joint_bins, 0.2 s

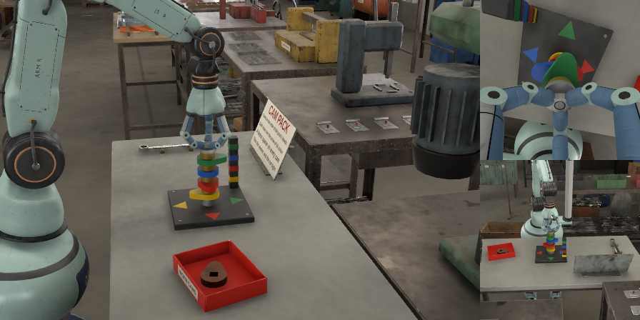R joints -13 -5 117 -3 56 118, 342 75 165, 0 0 -100, -25 -97 0, 14, tips 0 -15 131, 13 8 132, -13 8 132. Torso joints 162. Base. Camera 186 -1155 640, 17 91 -38, 98 -19 0

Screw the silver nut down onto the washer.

128 128 128 128 128 214 0 128 128 128 128 128 128 129 129 128 128 128 128 128
